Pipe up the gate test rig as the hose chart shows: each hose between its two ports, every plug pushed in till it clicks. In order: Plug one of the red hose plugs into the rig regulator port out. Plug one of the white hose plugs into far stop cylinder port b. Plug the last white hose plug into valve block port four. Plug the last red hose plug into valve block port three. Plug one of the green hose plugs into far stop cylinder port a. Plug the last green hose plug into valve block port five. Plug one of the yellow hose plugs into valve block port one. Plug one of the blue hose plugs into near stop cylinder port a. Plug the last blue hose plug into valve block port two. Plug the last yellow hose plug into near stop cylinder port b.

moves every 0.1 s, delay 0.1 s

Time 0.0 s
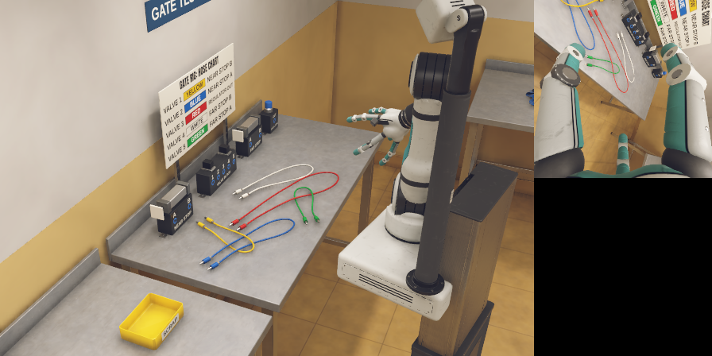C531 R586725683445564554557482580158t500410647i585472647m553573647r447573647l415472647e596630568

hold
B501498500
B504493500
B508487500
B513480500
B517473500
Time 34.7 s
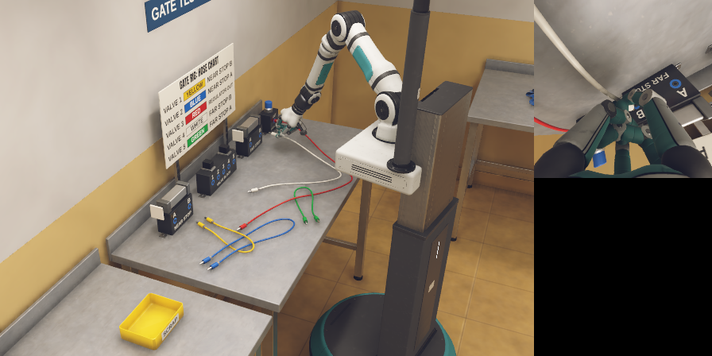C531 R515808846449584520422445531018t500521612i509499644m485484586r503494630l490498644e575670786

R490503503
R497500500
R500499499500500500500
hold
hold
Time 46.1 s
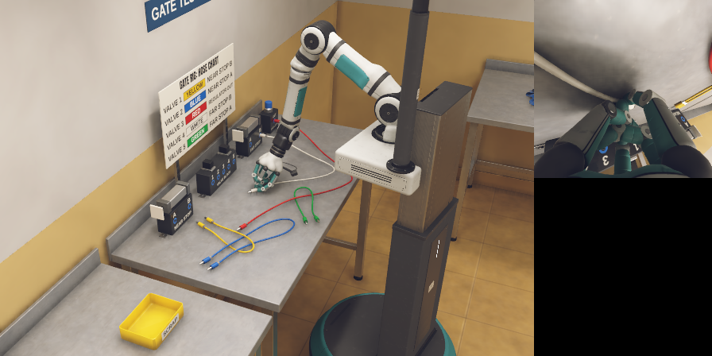C531 R495820758453584471428445457019t500522611i510499645m484483584r504493629l491499645e549670761

Ri485500491
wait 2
R501487501
R500476501500500499500
R500479501500500493500
R499488501500501488500
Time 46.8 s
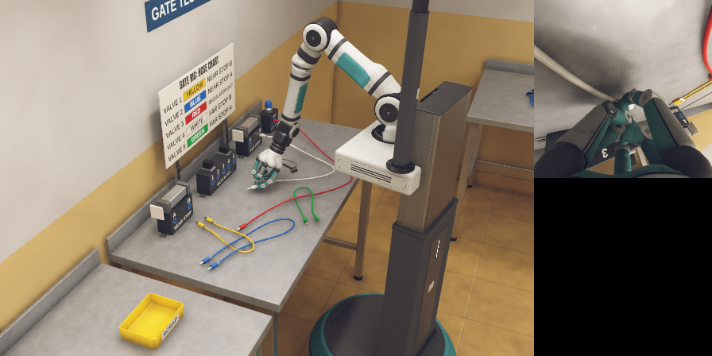C531 R495814759455585471427447457019t500522611i510499645m484483584r504493629l491499645e552664758

R498492502501502486500
R498493503504502486500
R498494504508503487500
R498494503510504489500
R497494504511507491500
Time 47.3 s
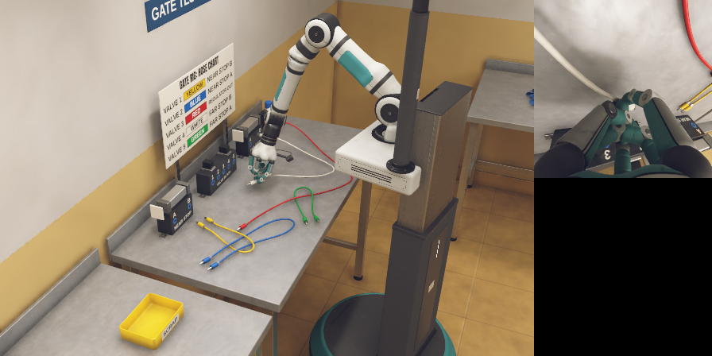C531 R494811760474594478416467457019t500522610i510499645m484483584r503494629l491499645e551661753

R497494505511509494500
R496496507510512498500
R495497508509514502500
R495498509507515505500
R496498509504516507500
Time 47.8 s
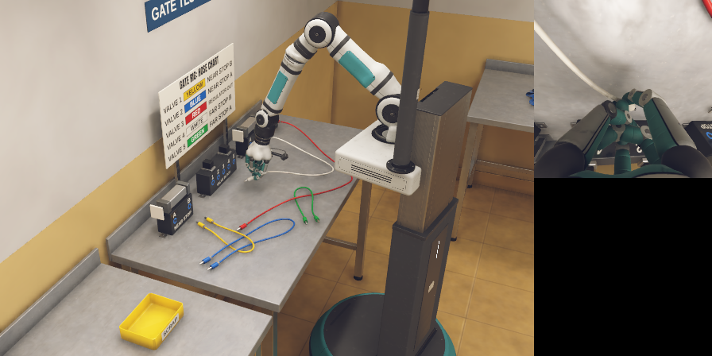C531 R491809764479598502406480471019t500522610i510499645m484483584r503494629l491499645e550659745

R496499510502517508500
R496500510501517509500
R496502509501516509500
R496502510501515509500
R495501510500515509500
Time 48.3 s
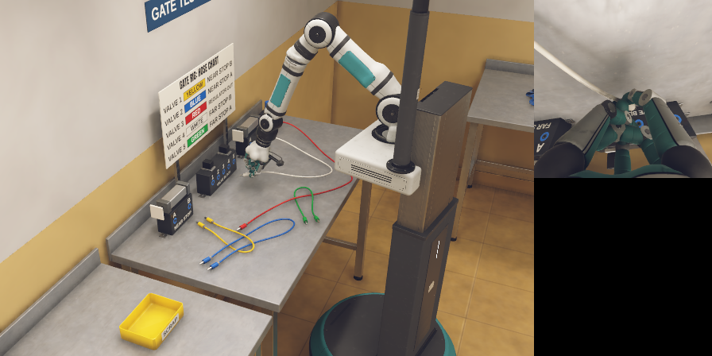C531 R488810769468594512405468496019t500522611i510499645m484483584r504493628l491499645e550659745

R495501510500515510500
R495501509499515510500
R495501509498515510500
R496500508496513510500
R496500507495510510500
